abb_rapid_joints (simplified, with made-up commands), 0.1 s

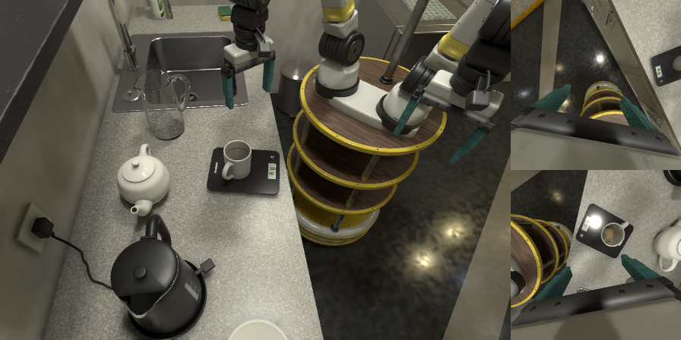R joints 11 15 18 89 -14 77 -67, 567 -183 250, 1 1 -100, 97 -25 1, 110. L joints 2 3 -2 94 -9 83 -2, 489 241 303, 0 0 -100, 0 -100 0, 110. Camera 1047 210 757, -47 -36 -81, -63 78 3
T_ROB_R: MoveAbsJ [11.3,15.0,17.6,88.9,-13.6,77.5,-66.9], v10, fine, tool0;
T_ROB_R: g_MoveTo 110.0;
T_ROB_L: MoveAbsJ [1.9,2.7,-1.6,93.8,-9.1,83.0,-2.4], v10, fine, tool0;
T_ROB_L: g_MoveTo 110.0;

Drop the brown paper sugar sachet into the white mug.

T_ROB_R: MoveAbsJ [11.5,14.3,17.5,89.1,-13.4,78.2,-67.2], v80, fine, tool0;
T_ROB_L: MoveAbsJ [1.9,2.7,-1.6,93.9,-9.1,83.0,-2.4], v10, fine, tool0;
